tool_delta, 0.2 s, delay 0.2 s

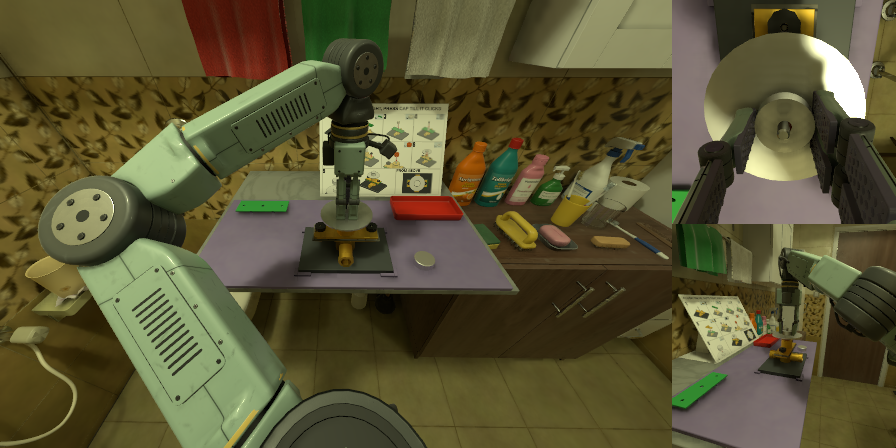R 23 284 397, 0 100 0, -1 0 -100, 38. Base. Camera 438, 0 65 76, 100 0 0

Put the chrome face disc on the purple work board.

R500500494500500500485 B500500500
